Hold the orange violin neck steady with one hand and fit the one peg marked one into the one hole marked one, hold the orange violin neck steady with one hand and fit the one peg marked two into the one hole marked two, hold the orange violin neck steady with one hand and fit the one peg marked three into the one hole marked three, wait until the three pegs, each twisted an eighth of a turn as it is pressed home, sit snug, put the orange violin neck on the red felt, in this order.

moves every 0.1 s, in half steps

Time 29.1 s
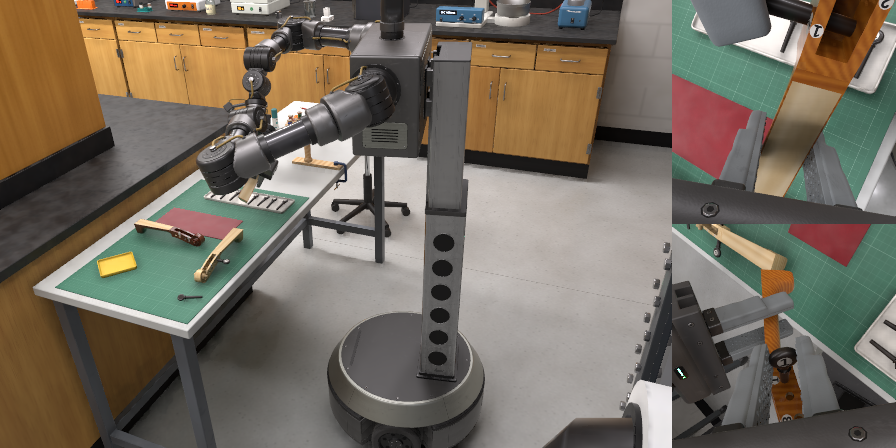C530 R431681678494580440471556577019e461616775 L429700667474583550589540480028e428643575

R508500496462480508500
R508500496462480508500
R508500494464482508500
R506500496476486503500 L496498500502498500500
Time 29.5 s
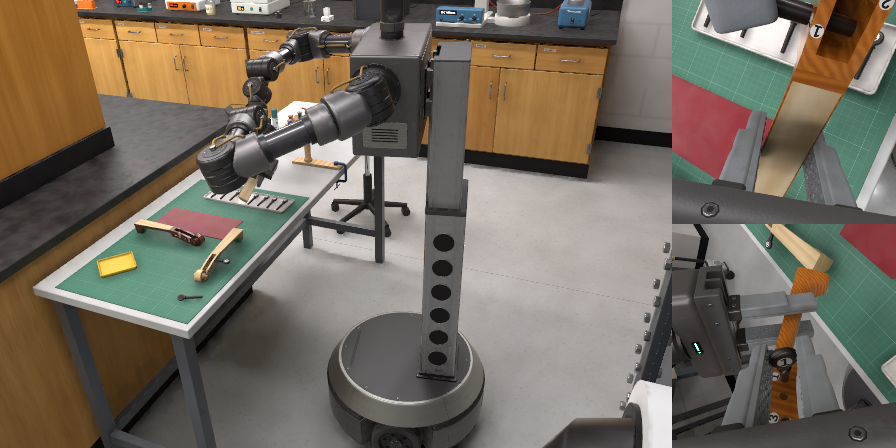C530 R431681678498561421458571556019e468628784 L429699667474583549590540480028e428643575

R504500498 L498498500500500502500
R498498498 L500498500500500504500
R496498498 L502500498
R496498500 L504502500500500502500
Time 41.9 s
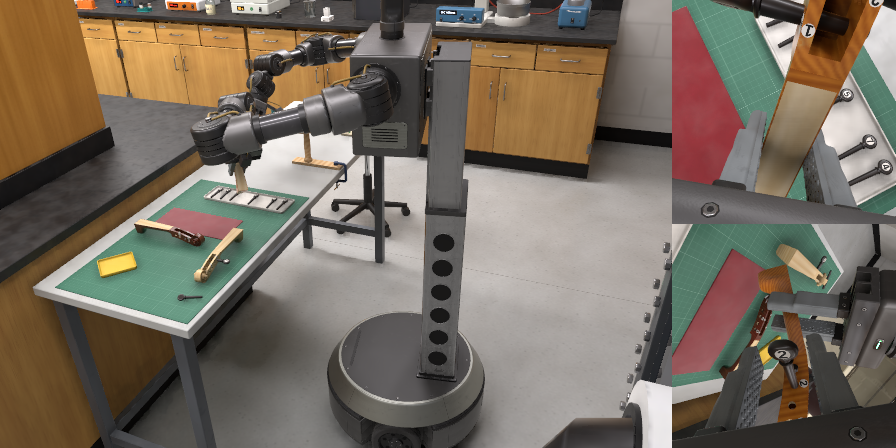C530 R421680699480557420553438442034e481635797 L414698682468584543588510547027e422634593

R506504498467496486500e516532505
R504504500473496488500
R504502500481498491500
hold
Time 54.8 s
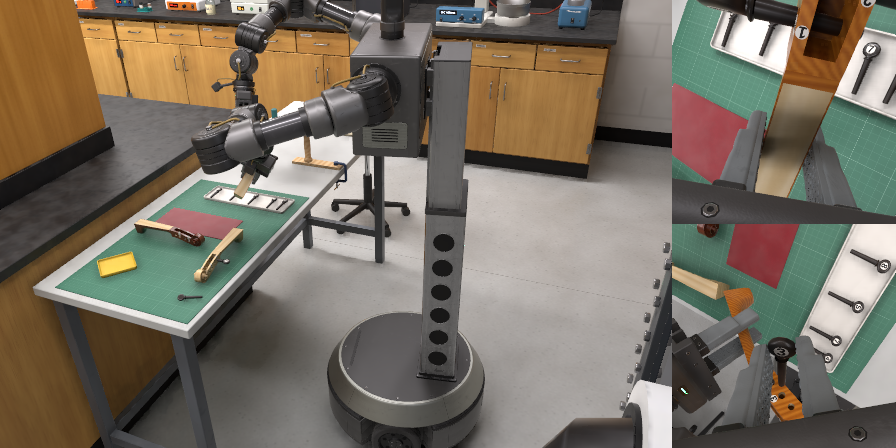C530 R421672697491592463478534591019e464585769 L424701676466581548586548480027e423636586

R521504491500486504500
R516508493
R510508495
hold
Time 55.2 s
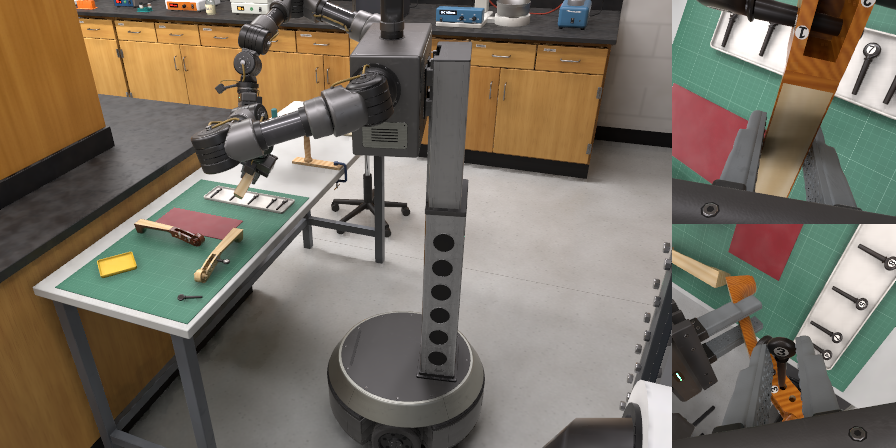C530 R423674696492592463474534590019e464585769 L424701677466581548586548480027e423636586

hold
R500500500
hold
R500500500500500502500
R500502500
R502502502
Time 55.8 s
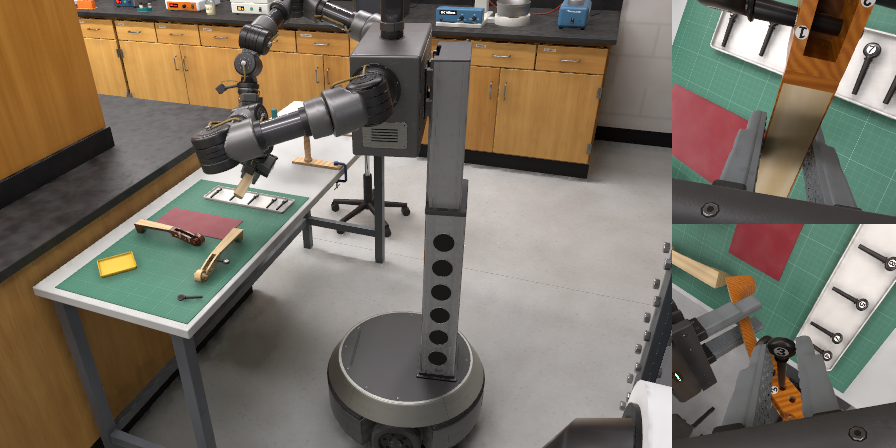C530 R423674696491592463474534590019e464585769 L424701676466581548586548480027e423636586

R506504502
R508504500
R508506498
R508504498
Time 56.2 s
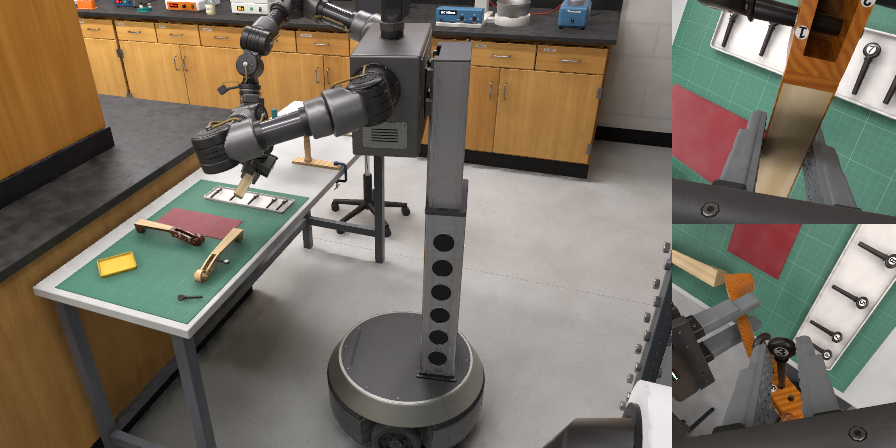C530 R425675696491592463474534590019e464586770 L424701677466581548586548480027e423636586

R510504497
R508504500
R506502500
R502500500
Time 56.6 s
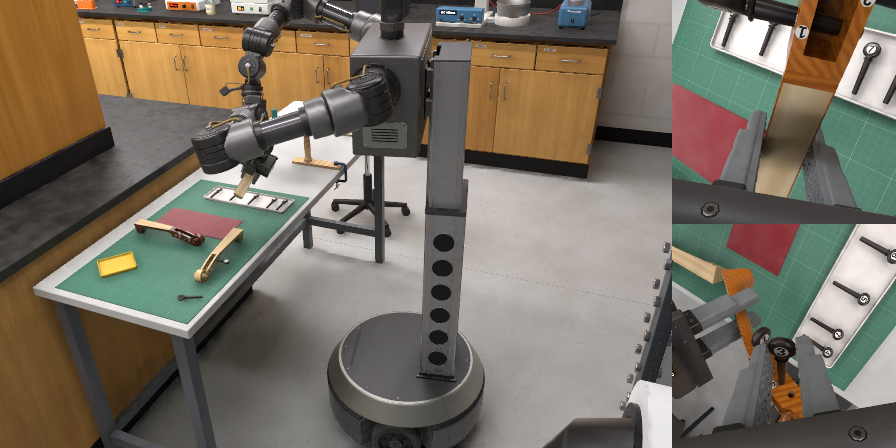C530 R426676696491592463474534590019e464586770 L424701676466581548586548480027e423636586

hold
hold
R508504498498500500505
R516508497
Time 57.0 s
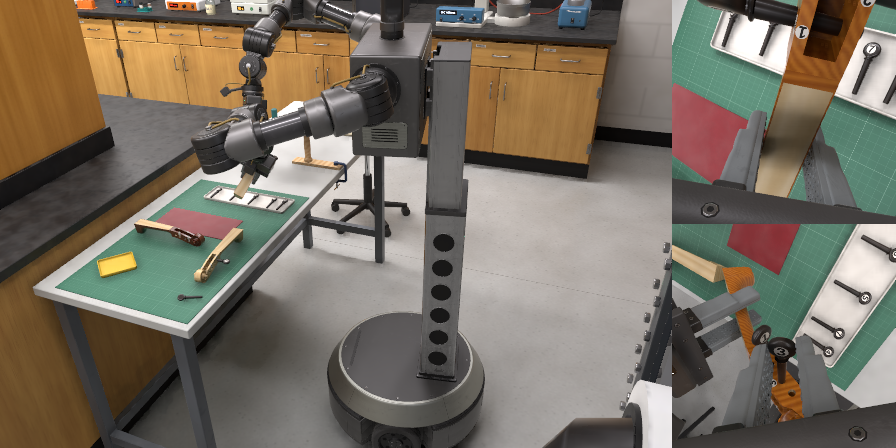C530 R427677696491592462474535590019e464586770 L424701676466581548586548480027e423636586

R520510497 L500498500500498498500
R516508497 L498498500
R510504497 L498498500502498498500
R506502498500498500515
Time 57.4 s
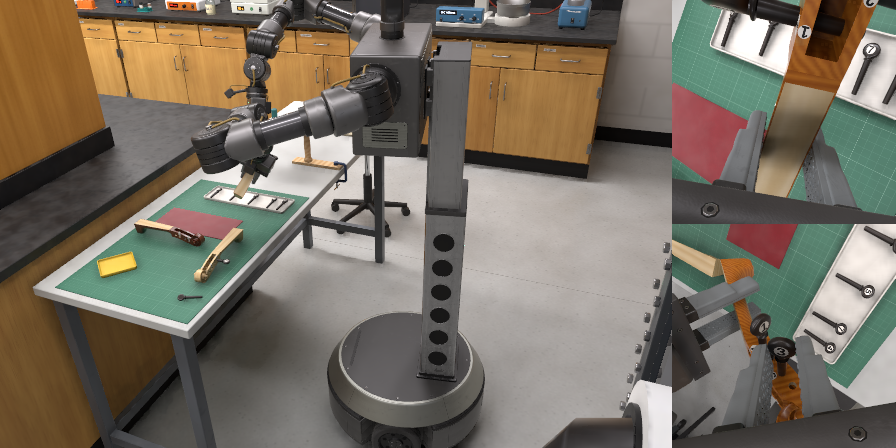C530 R430678695490592462474535590019e464587771 L424701676467581548586547480027e423636586

R504502498500498500508
L500500500500498498500
hold
hold
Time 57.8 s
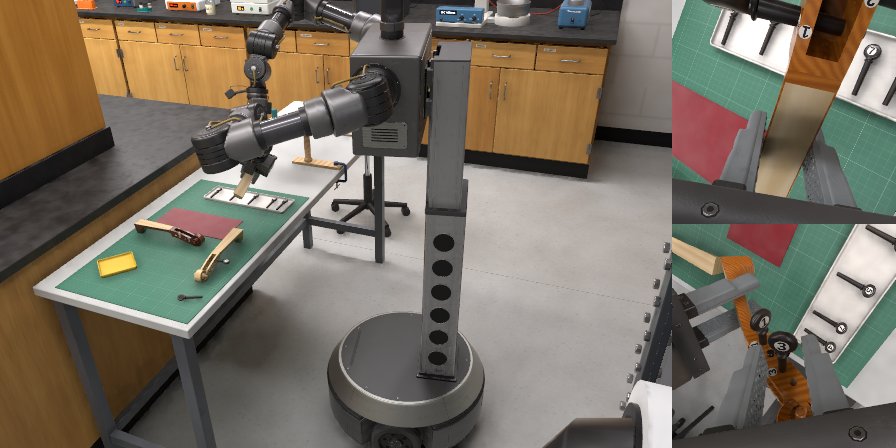C530 R430678695491592462473535590027e464588772 L424701676467581547587546482027e423636586

L500498500
R498500500502502500500
R494500500518512497500 L502500500500502502500
R490502501534520496500e475456411 L502500500500504504500
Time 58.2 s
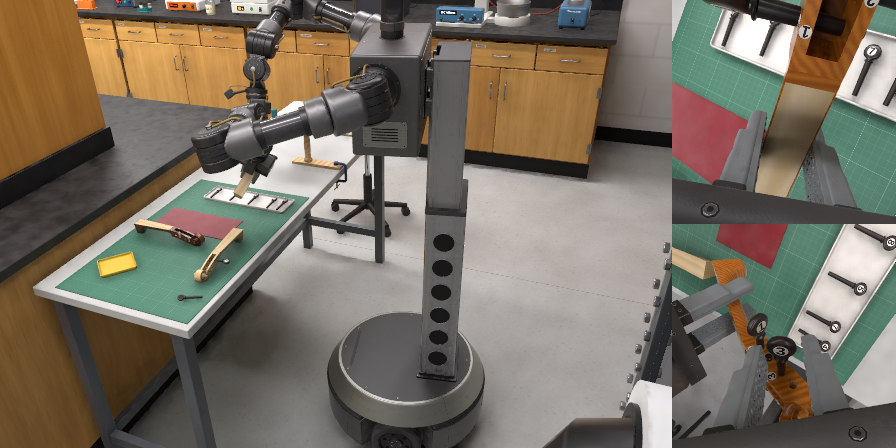C530 R429678696490595469478528593027e463586768 L424701677466581548586547481027e423636586

R490502497544524495500 L502500498
R494504496544526495500
R498502498528518496500
R500500504512506499473
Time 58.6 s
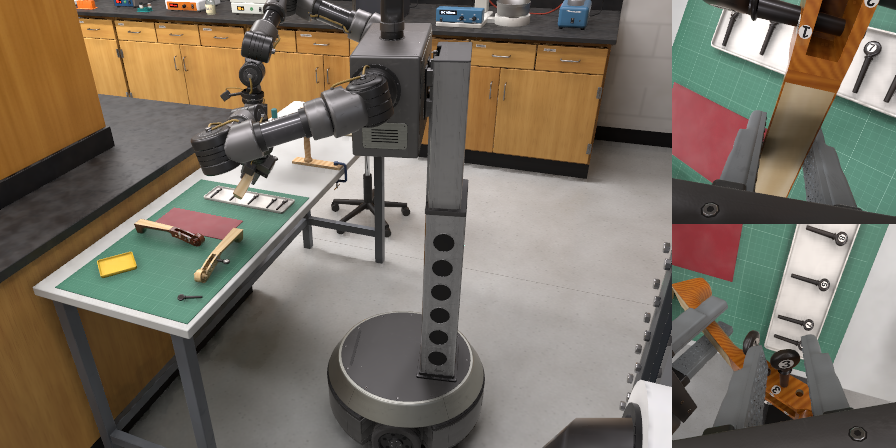C530 R428679694490599494493505600027e458579748 L424701676466581548586548480027e424636586

R500500508502500500500
hold
hold
R502500496
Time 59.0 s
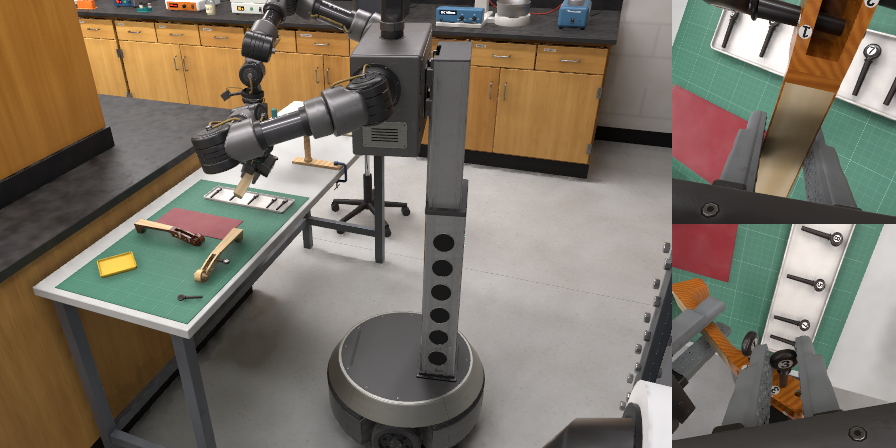C530 R428679696490599494492505600019e458579748 L424701677466581548586548480027e424636586

R504502496 L500498498502498496500
R506504498 L498496500502494492500
R508506500 L496496502503488488500
R510506499498498500500 L494496502505484484500
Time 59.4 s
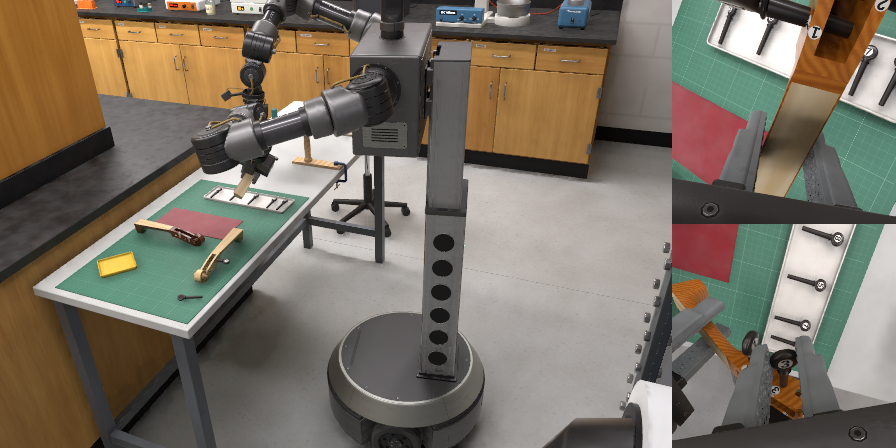C530 R428679695489599494492505600019e458579748 L424701676469582548588544483028e424636586

R510506495484492501500
R510504493472484504500 L492494500
R510504495464478506500
R510502497462476506500
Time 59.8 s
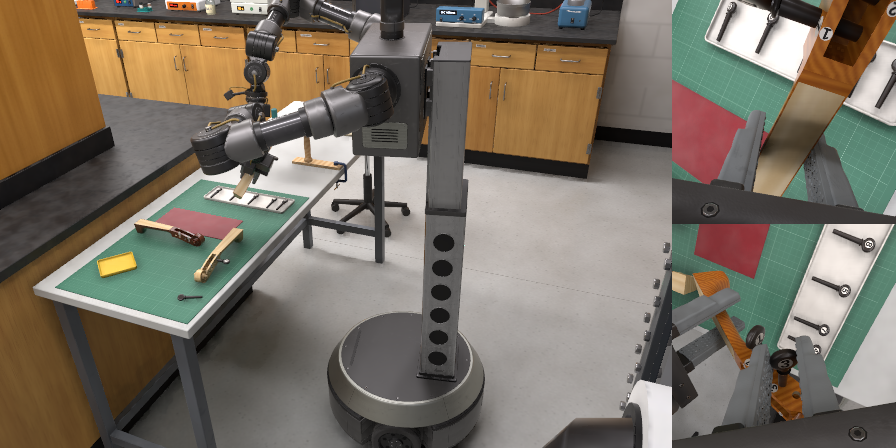C530 R429680695487596475481523596019e460583760 L424701676470583548590541485029e424636585

R510502495460476504500 L494496504
R510502491462478504500e527550583
R510502491462478506500e528552574
R510502491462476506500
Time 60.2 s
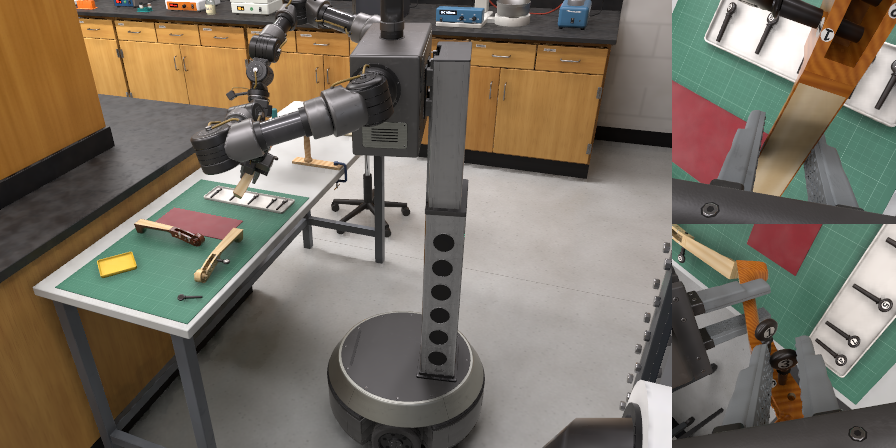C530 R429679694488585449466545583019e466592777 L424701676470583548590541485029e424636585

R510504493460476506500
R508502496460478506500
R508502496462478506500 L494496502502494496500
R508500494464478506500 L494496500502494498500
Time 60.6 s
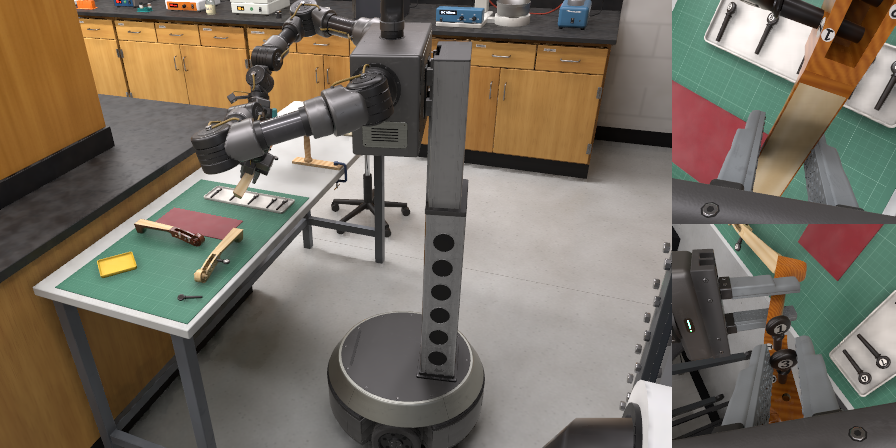C530 R429679694493568427452562562019e472605789 L424701677470583548590541486029e424636585

R506500494476484503500 L496498500500500504500
R504500496 L498498500499506510500
R500498496 L500500500497508512500
R496496498 L502502500496506508500
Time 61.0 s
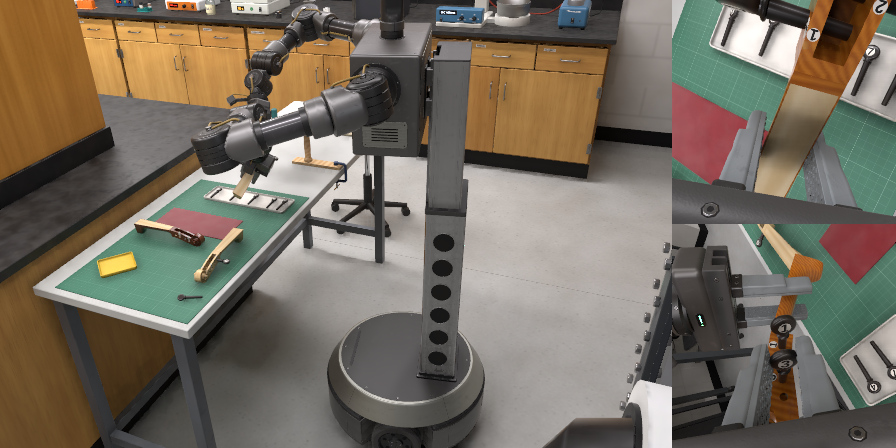C530 R430679693496563422448565555019e473610791 L424701676467581548587546481028e424636585

L502502500498502504500
R496496500500500500514
R500498500500502500508
L502500498500502502500
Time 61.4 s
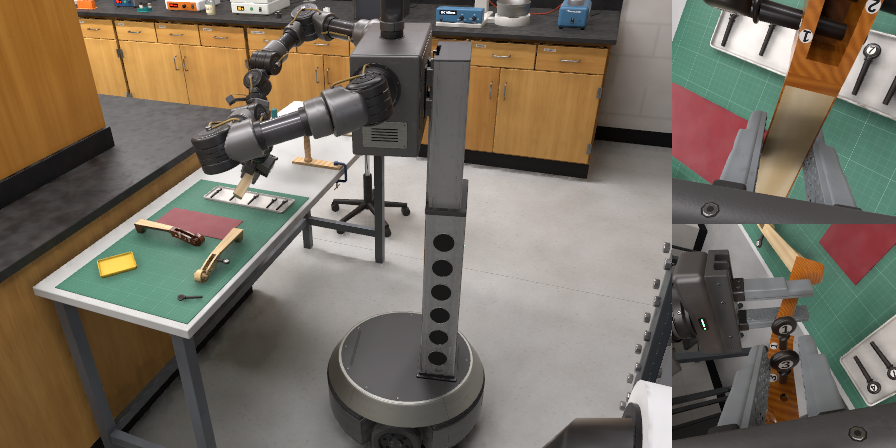C530 R429679693496563422449565556027e473609790 L424701676466581548586547480027e424636586

R502500500
hold
hold
hold
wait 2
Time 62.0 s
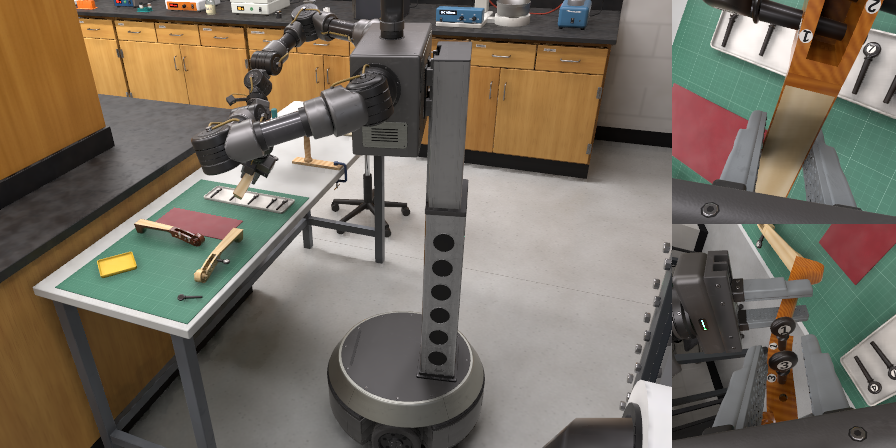C530 R429679693496563422449566556027e473609791 L424701676466581548586548480027e424637586

R502496504
R501492510
R497484518
R495476524
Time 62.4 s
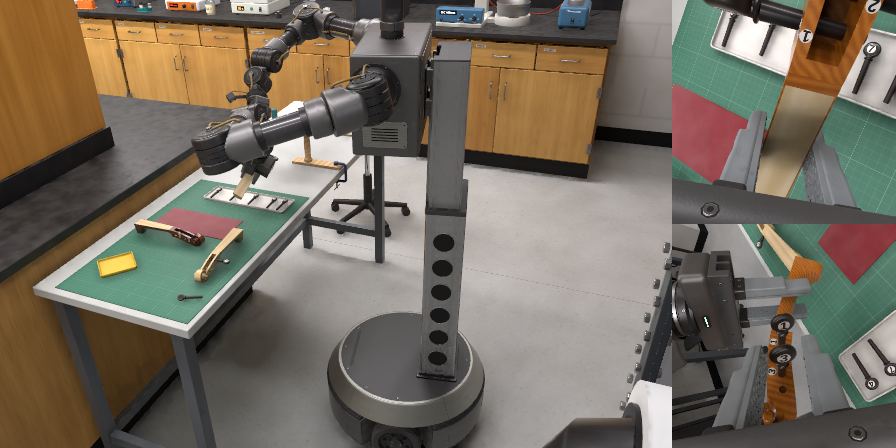C530 R429677696496563422449566556027e474608792 L424701676466581548586548480027e424637586

R492470527506500506500 L494502500496504502500
R488468527513498511500 L484506501492510506500
R487468517525498521500e501432486 L468510500485522511500
R487470509536498528500 L452516497479532517500
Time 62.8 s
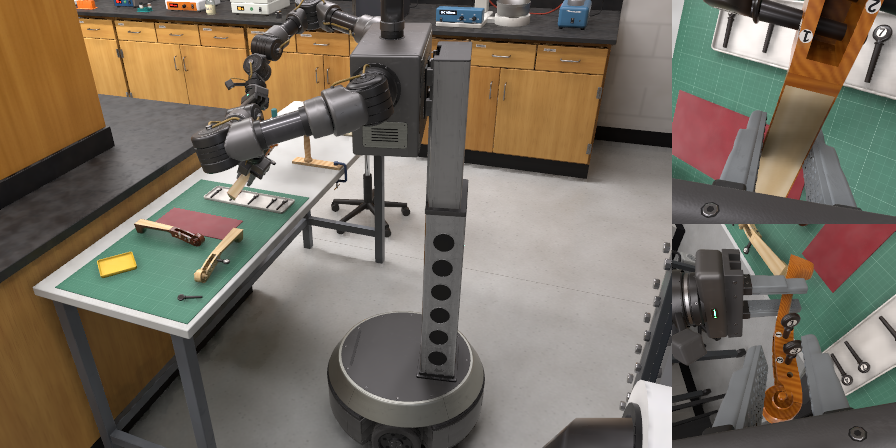C530 R427670701489571431442552563027e476600792 L419703677467583545580550467027e423636586

R488474499548498533500 L436522496471544522500
R492478492556496535500 L426526494465552526500
R494476492560494534500 L420526497463556526500e492474527
R494476492560494532500 L418528497463556524500
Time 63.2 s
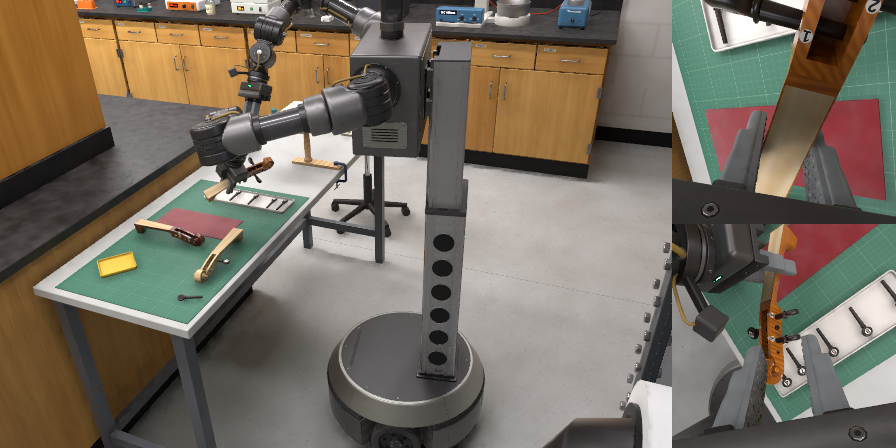C530 R425665700471588462432509572027e472580779 L403708676467587536551549429027e422633590

R494476494554494527500 L418528499463558522500
R496480494547494521500 L416528497461560522500
R498486498535496514500 L418528497463560520500
R500492500522498507500 L418528497463560518500
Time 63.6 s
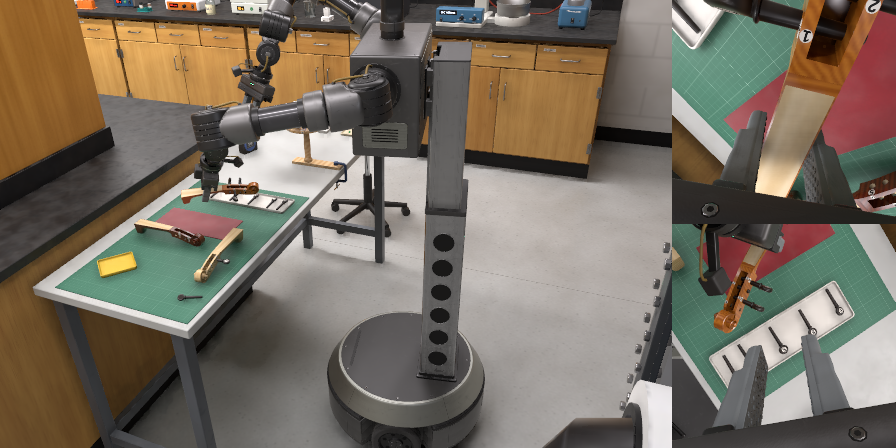C530 R424662699460591487430478568027e469566758 L386715675468591526508531405027e421629600

R500496502510500503500 L420528499463560516500
L424528501465558514500
L436532500471548512500
L450538497477538509500
